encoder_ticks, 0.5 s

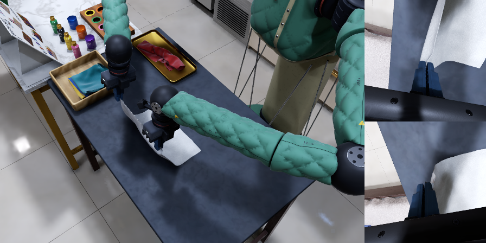R joints 80 36 -87 105 -107 85 153, 787 -69 178, 17 2 -99, -98 -11 -17, 2. L joints 87 46 -97 111 74 -79 -16, 758 176 164, 18 2 -98, -98 -11 -18, 2. Torso joints 721. Base. Camera 992 712 1104, -30 -50 -81, -86 51 0
2964,2453,1064,3240,826,3017,3786,2,3038,2571,947,3312,2894,1147,1865,2,721,0,0,2048

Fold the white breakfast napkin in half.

2956,2445,1050,3217,797,2984,3778,2,3024,2562,939,3286,2861,1169,1857,1,722,0,0,2048
